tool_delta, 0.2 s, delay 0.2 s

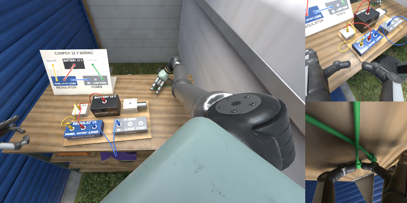R 15 677 688, -60 79 -13, -11 -25 -96, 9, tips 0 -8 128, 23 104 128, 0 18 130, -23 103 129. L -535 502 214, 43 69 58, 79 2 -61, 24, tips 0 22 129, 23 -99 133, 0 -20 131, -23 -103 129. Base. Head -41 52. Camera 683, 0 79 61, 100 0 0

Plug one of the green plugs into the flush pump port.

R487506482501501499491t500512491i500500500m500477486r500502498 L501500501500500500501t500500500i500496496m500500500r500500500 B500500500
